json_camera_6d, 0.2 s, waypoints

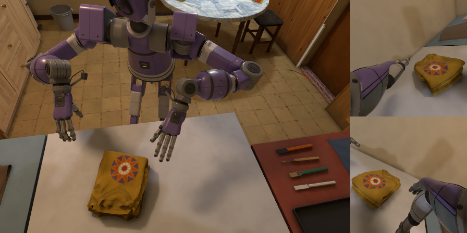R -385 38 815, 8 70 71, 3 71 -70, 96, tips 15 -12 123, 21 105 124, 4 106 125, -12 107 121. L -38 92 822, -20 69 70, 23 -66 72, 30, tips 56 -104 75, 27 -143 97, 4 -153 102, -18 -145 97. Base. Camera 1695, 5 -62 -79
{"right": {"position": [-0.385, 0.038, 0.815], "rotation": [0.996, -0.080, -0.032, 0.034, 0.712, -0.701], "gripper": 0.096, "thumb": [0.015, -0.012, 0.123], "index": [0.021, 0.105, 0.124], "middle": [0.004, 0.106, 0.125], "ring": [-0.012, 0.107, 0.121]}, "left": {"position": [-0.038, 0.092, 0.822], "rotation": [-0.951, -0.309, 0.028, 0.234, -0.656, 0.718], "gripper": 0.030, "thumb": [0.056, -0.104, 0.075], "index": [0.027, -0.143, 0.097], "middle": [0.004, -0.153, 0.102], "ring": [-0.018, -0.145, 0.097]}, "base": [0.000, 0.000, 0.000]}

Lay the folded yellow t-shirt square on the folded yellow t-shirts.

{"right": {"position": [-0.384, 0.033, 0.816], "rotation": [0.996, -0.080, -0.031, 0.035, 0.708, -0.706], "gripper": 0.096, "thumb": [0.015, -0.013, 0.123], "index": [0.021, 0.105, 0.124], "middle": [0.004, 0.107, 0.125], "ring": [-0.012, 0.107, 0.121]}, "left": {"position": [-0.038, 0.088, 0.823], "rotation": [-0.951, -0.309, 0.029, 0.234, -0.651, 0.722], "gripper": 0.029, "thumb": [0.055, -0.103, 0.075], "index": [0.027, -0.143, 0.097], "middle": [0.004, -0.153, 0.102], "ring": [-0.018, -0.144, 0.097]}, "base": [-0.095, 0.000, -0.001]}
